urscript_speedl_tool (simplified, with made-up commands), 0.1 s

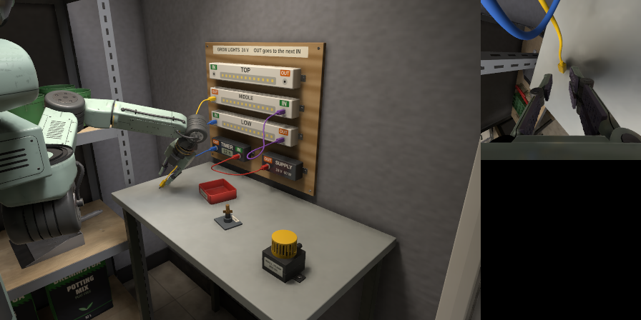R -269 460 1083, -52 78 36, 75 61 -25, 28. Base. Camera 1323, -1 35 94, 100 2 0

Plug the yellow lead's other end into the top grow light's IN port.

speedl(in_tool([-0.018, -0.018, -0.002, -0.49, 0.38, 0.30]), a=5)
rq_move(195)
set_base([0.000, 0.000, 0.00])
